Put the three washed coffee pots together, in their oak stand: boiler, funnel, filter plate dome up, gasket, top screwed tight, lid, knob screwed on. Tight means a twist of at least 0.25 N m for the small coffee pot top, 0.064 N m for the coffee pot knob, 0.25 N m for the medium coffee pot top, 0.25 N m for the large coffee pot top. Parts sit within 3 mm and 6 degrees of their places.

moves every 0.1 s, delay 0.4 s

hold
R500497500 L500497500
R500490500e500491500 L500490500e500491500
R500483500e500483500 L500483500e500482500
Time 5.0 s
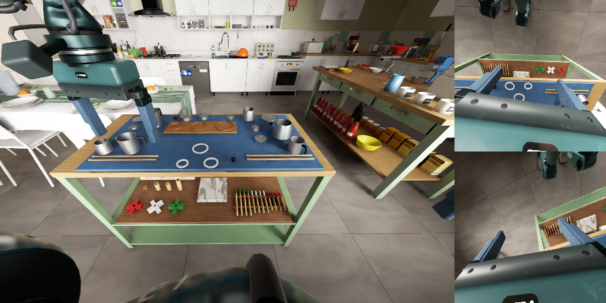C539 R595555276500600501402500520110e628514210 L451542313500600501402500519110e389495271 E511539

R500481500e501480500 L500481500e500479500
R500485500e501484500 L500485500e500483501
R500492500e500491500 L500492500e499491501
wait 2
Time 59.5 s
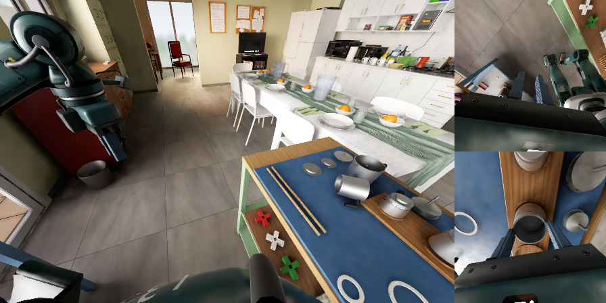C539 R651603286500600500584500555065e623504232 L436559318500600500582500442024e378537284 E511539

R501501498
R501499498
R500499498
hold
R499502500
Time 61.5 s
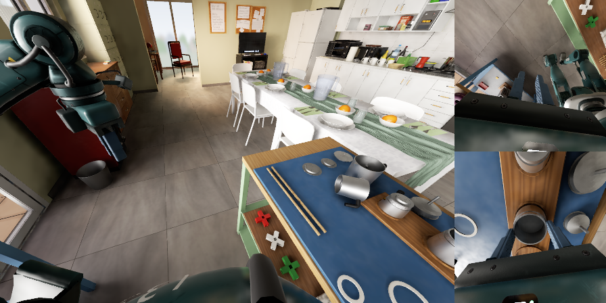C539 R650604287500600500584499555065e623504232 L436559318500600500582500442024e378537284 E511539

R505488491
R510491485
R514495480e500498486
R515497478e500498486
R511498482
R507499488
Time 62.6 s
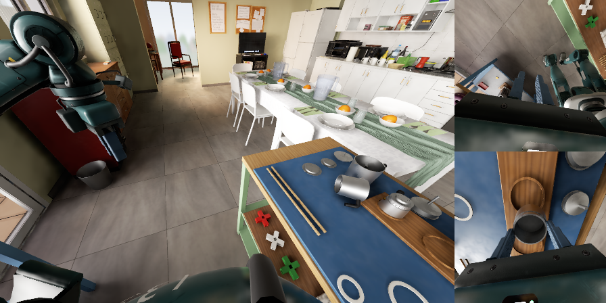C539 R657599275500600500584500555065e623502223 L436559318500600500582500442024e378537284 E511539

R496500506
R492500513501500501500
R488500521502500502500
R486501524502500503500
R488501519502500502500
R493502512502501501500
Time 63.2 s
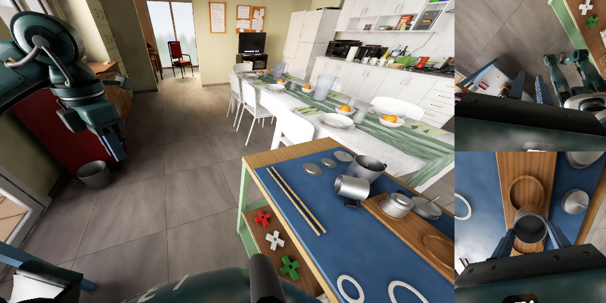C539 R656600276500600500584500555065e623503224 L436559318500600500582500442024e378537284 E511539

R497504505
R499508502
R500510501
R500509500
R500507498
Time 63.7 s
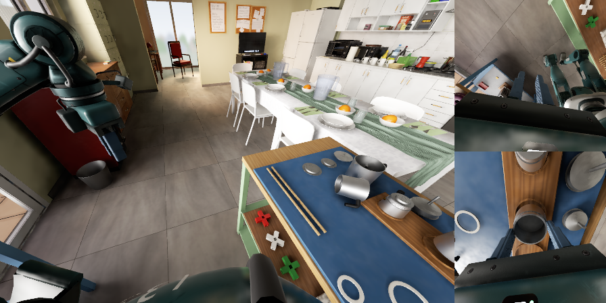C539 R651601285497600503584501554065e624505228 L436559318500600500582500442024e378537284 E511539

R501506498500500501500
hold
hold
R501502498
R501499498
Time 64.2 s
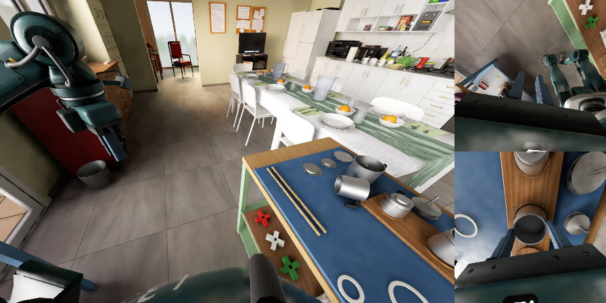C539 R651604286497600505584500555065e625506228 L436559318500600500582500442024e378537284 E511539

R500499498
hold
R499502500
R499505500
R500505499
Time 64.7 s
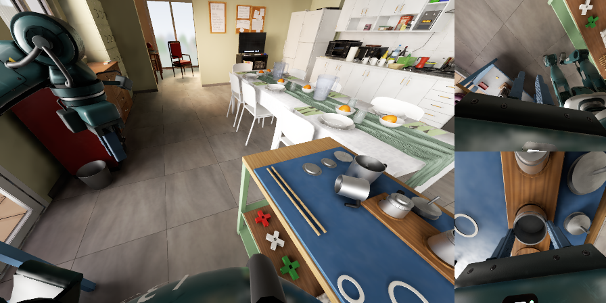C539 R651603286496600505584501555065e625506228 L436559318500600500582500442024e378537284 E511539

R500505498499500501500
hold
hold
R500501498
R500499498
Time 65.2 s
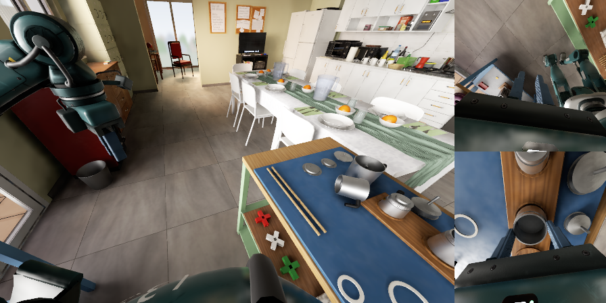C539 R651604286497600505584500554065e625506228 L436559318500600500582500442024e378537284 E511539

R499498498
R498499499
R498502500
R499505500
hold
hold
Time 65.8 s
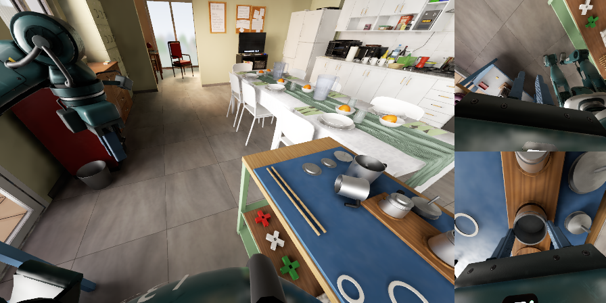C539 R650603285496600504584501554065e625506228 L436559318500600500582500442024e378537284 E511539

hold
R500497497
R501490496
R504488492
R509489488e497494491
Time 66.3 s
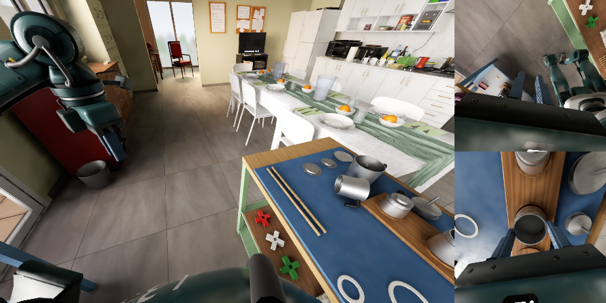C539 R650604286497600504584500554065e625506228 L436559318500600500582500442024e378537284 E511539

R513494481
R515496479
R512499483
R508499490
R504499495
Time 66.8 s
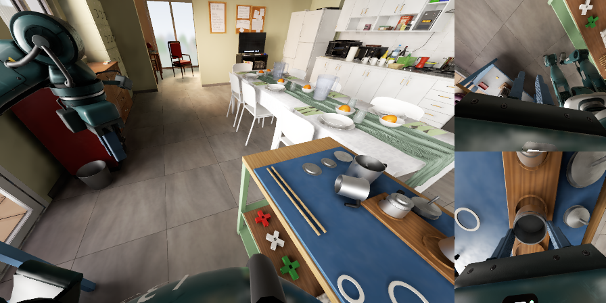C539 R653599280496600504584501554065e624504224 L436559318500600500582500442024e378537284 E511539

hold
hold
hold
hold
R496500506
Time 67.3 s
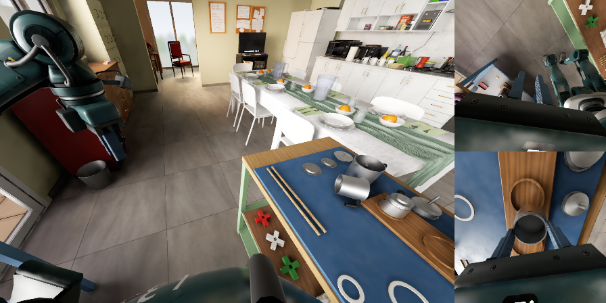C539 R657599275496600504584501554065e624504220 L436559318500600500582500442024e378537284 E511539

R492501513501500500500
R487503520501500501500
R485504523501500501500
R488505519502500502500
R493504511503500502500
R497502504
hold
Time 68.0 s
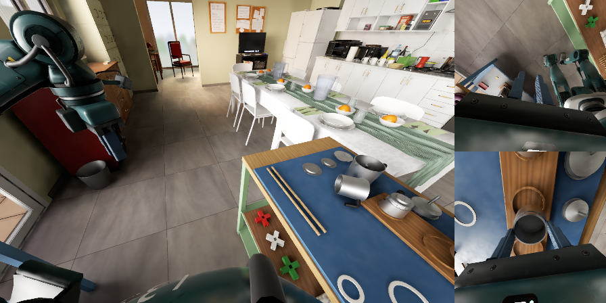C539 R653600281495600505584501554065e625505225 L436559318500600500582500442024e378537284 E511539

hold
hold
hold
R500500501
R499501502
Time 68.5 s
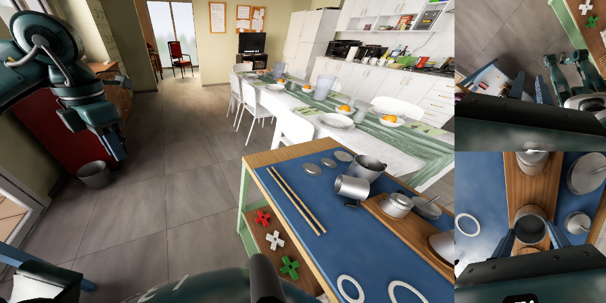C539 R651602285493600507584502554065e625507225 L436559318500600500582500442024e378537284 E511539

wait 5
R500500500
R500501499
R500502499
R500504499
R500505500
R500505500
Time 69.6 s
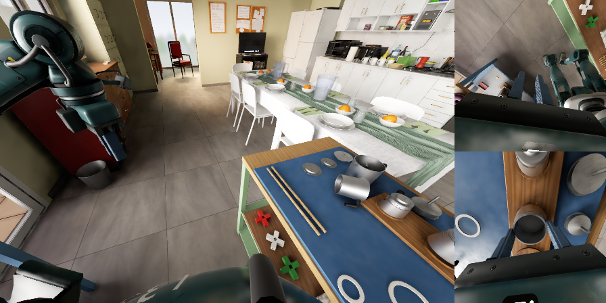C539 R650602286493600507584502554065e625507226 L436559318500600500582500442024e378537284 E511539

hold
hold
hold
R500502500500500500513
hold
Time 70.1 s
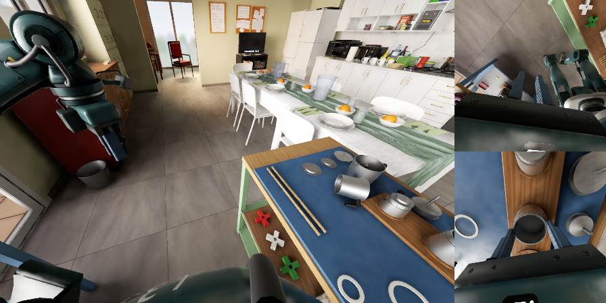C539 R650605286494600507584501554065e626508226 L436559318500600500582500442024e378537284 E511539

hold
hold
R500498500
R500492500
R500486499
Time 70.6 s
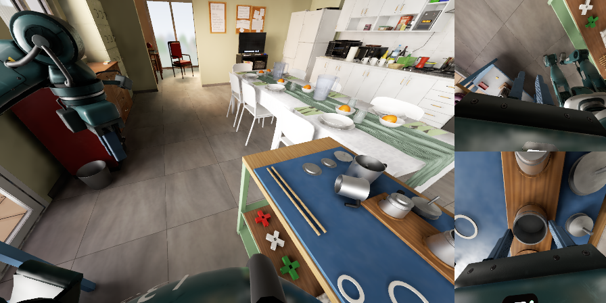C539 R650605286494600507584501554078e626508226 L436559318500600500582500442024e378537284 E511539

R500481495
R501479489
R503484477499501500500
R506492463499502500517e491487477
R508497450499503500500e489486472
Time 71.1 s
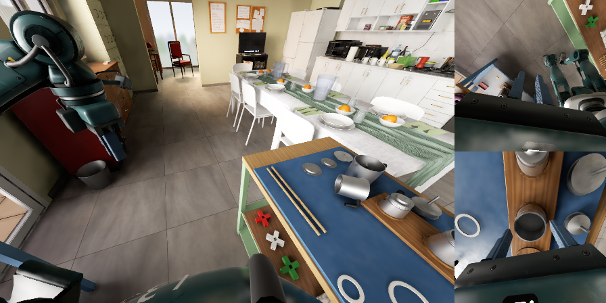C539 R650601285494600508584501554078e625507225 L436559318500600500582500442024e378537284 E511539

R509498442498504500500
R510499438498504499500
R510499437498504499500
R510499437498504500500
R510499438498503500500
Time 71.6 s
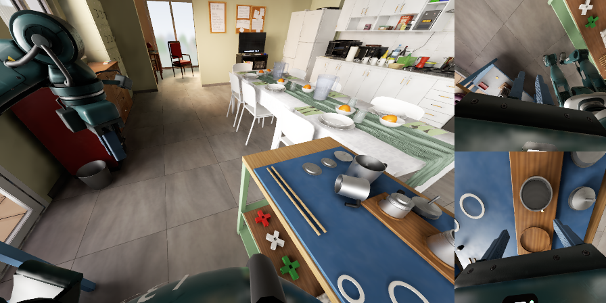C539 R654595264495600506586501550095e619498210 L436559318500600500582500442024e378537284 E511539

R511499437498503499500
R511498437498504499500
R511498437498504499500
R511499437498504499500
R511499437498504499500
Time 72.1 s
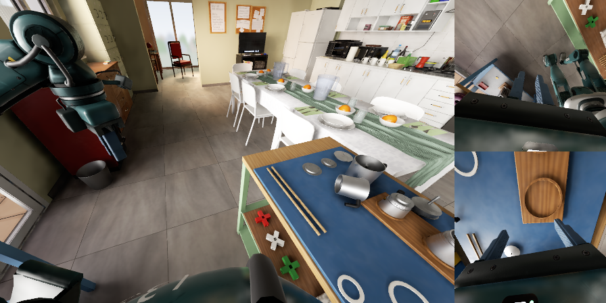C539 R658594233496600504589502545095e613495197 L436559318500600500582500442024e378537284 E511539

R511499438499504499500
R511499439499503499500
R511500440498503499500
R509502450498503499500
R507504462499503499500
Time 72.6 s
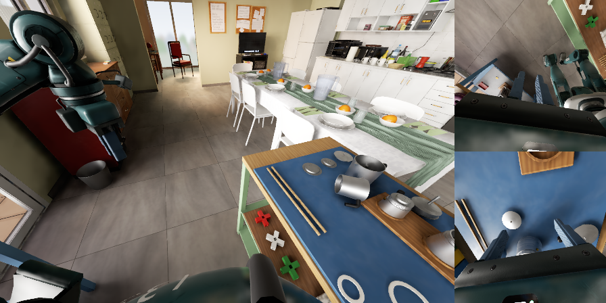C539 R663594199498600502592501538095e606496184 L436559318500600500582500442024e378537284 E511539

R505505476
R503504488
R501503495499500500500
R500501499
hold
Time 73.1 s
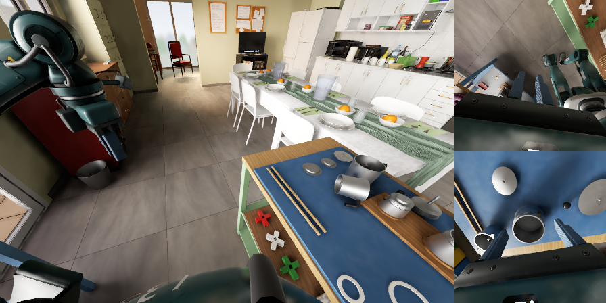C539 R667594172499600501594500533095e603502174 L436559318500600500582500442024e378537284 E511539

hold
hold
hold
hold
R498504498
R497509496
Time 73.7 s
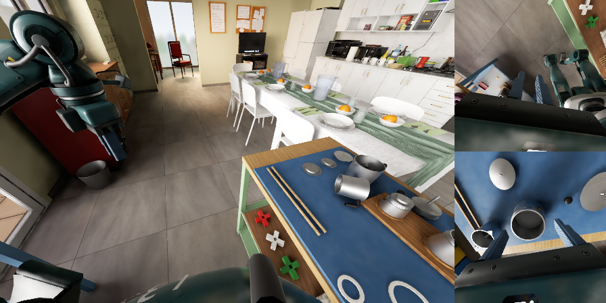C539 R668595170499600500594501533095e603503174 L436559318500600500582500442024e378537284 E511539

R497514496
R498515498500500499500
R499512499
R500508500
hold
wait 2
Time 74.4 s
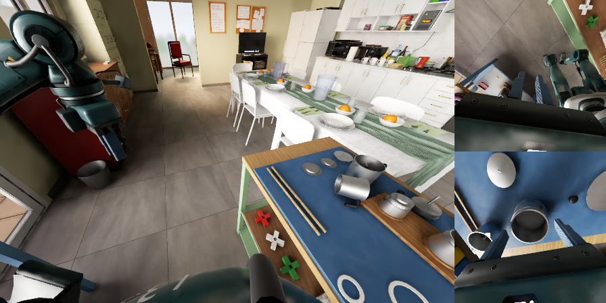C539 R666601169500600500594500533095e604505173 L436559318500600500582500442024e378537284 E511539

R500500500500500500460
R500500500500500500460
R500500500500500500460
R500500500500500500460
R500500500500500500490
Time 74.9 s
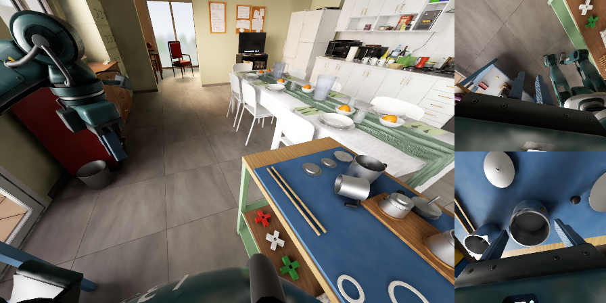C539 R667603169500600500594500533093e605506172 L436559318500600500582500442024e378537284 E511539

R500500500500500500490
R500500500500500500490
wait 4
R500493500
R500484500
R500469499
R500457500
R500456501
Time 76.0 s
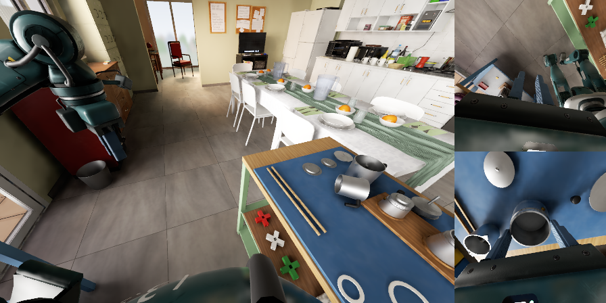C539 R666603169500600500594500533080e604506172 L436559318500600500582500442024e378537284 E511539

R500464505e492483508
R500479514
R500492526500501500500
R499502540
R498508552500502501500
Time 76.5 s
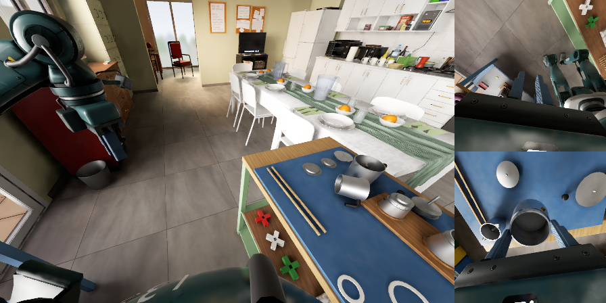C539 R666585169500600500594500533080e599499173 L436559318500600500582500442024e378537284 E511539

R497512559
R498513562500502500500
R498513562
R498512561500501500500
R498512561500501500500
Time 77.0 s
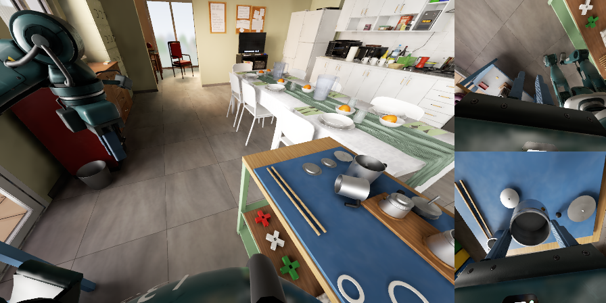C539 R666583189500600500595500531080e601493181 L436559318500600500582500442024e378537284 E511539

R498512558500502500500
R498511550e516505528
R499510537e512505522
R500507523501501500500
R500505512
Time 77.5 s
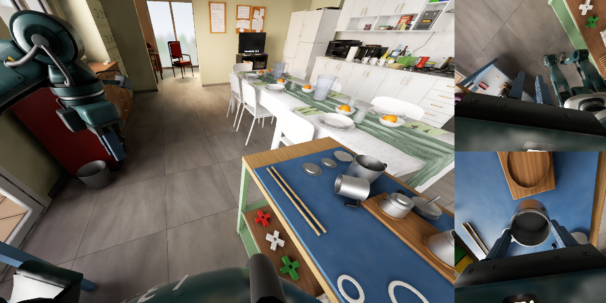C539 R666591222500600499596500529080e610492195 L436559318500600500582500442024e378537284 E511539

R500502504
hold
hold
hold
hold
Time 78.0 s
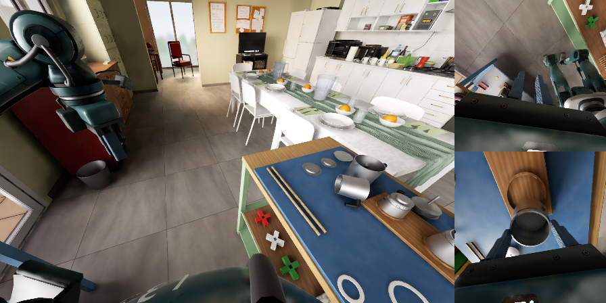C539 R666596237500600500596500527080e616495205 L436559318500600500582500442024e378537284 E511539

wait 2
R498499507
R495499515
R492500524
R491501528
R493501523
R496500513
R499502505500500500500
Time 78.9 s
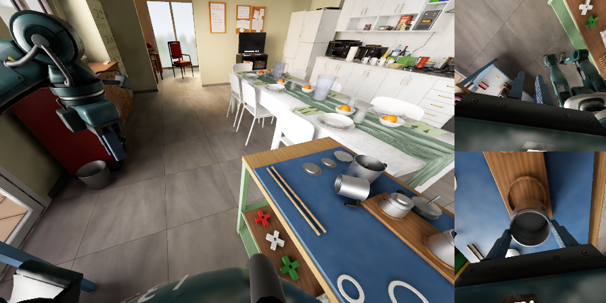C539 R665596240500600500596500527080e616495207 L436559318500600500582500442024e378537284 E511539

R500505502
R500508501
R499509500
hold
R500501499
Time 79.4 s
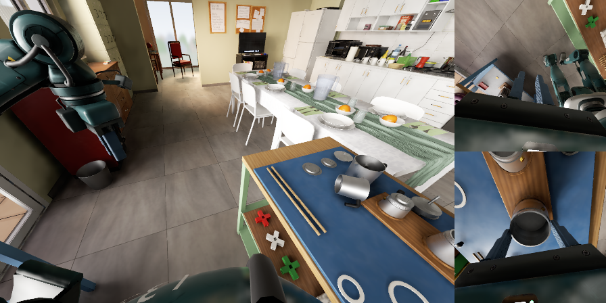C539 R662597250500600500596500527080e618496212 L436559318500600500582500442024e378537284 E511539

hold
hold
R500501500500500500513
hold
hold
hold
